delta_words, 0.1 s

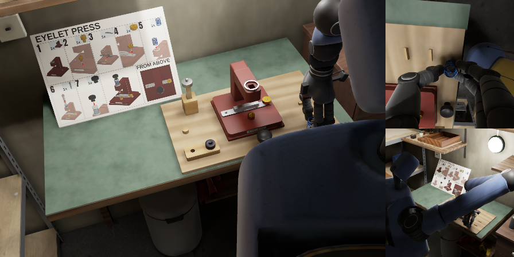R 273 883 852, 0 100 0, 27 0 -96, 22, tips 0 -23 176, 15 22 178, -15 21 177. Base. Camera 932, -7 72 69, 100 9 0

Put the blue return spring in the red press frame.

R up 6 close 15t500508497i500494498m500494498
